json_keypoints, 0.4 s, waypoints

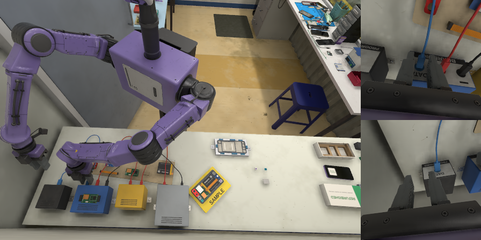R 615 -212 138, 26 16 -95, -52 86 0, 30. L 558 -44 56, 26 16 -95, -52 85 0, 27. Base. Camera 496 392 931, -45 -25 -86, -54 84 4
{"right": {"points": [583.9, -231.4, 252.6, 627.9, -233.9, 138.2, 602.0, -191.1, 138.3]}, "left": {"points": [526.6, -63.4, 169.8, 545.4, -24.0, 55.6, 569.7, -63.9, 55.4]}, "base": [0.0, 0.0, 0.000]}

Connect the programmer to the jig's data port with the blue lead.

{"right": {"points": [584.0, -231.3, 252.4, 628.1, -233.7, 138.0, 602.2, -190.8, 138.1]}, "left": {"points": [524.3, -63.8, 172.9, 543.0, -24.6, 58.6, 567.4, -64.4, 58.5]}, "base": [-0.1, 0.0, 0.000]}
